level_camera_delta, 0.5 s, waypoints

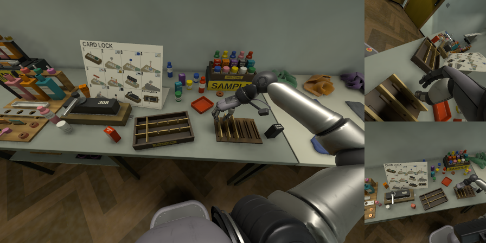R 166 412 340, 0 100 0, -100 0 5, 15, tips 13 25 104, 20 53 106, 6 53 105, -8 33 55. Base. Head -13 52. Camera 493, 0 78 62, 100 0 0

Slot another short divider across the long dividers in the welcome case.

R505544502501501499501t500500500i500500500m500501500r500500500 B500500500
